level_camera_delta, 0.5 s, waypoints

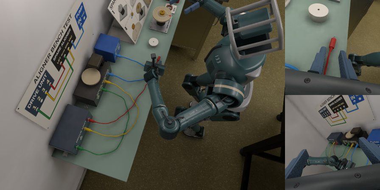R 184 830 769, -83 13 -54, -46 39 80, 110. L 108 1187 679, 22 62 76, 96 1 -28, 29. Base. Camera 1229, 2 93 37, 100 -2 0

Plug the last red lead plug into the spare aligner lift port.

R500500500500500500500 L510522539500497500500 B500500500
